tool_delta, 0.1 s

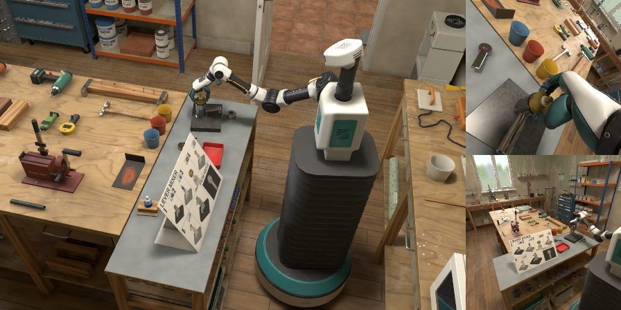R -130 1471 1826, 1 100 1, -99 1 -12, 43, tips 15 17 124, 24 76 125, 6 75 125, -10 41 58, -21 40 53. Base. Camera 1607, 2 72 70, 100 -2 0

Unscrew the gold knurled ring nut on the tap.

R500499500499501449485t500510499i500494499m500495499r500501498l500501499 B500500500
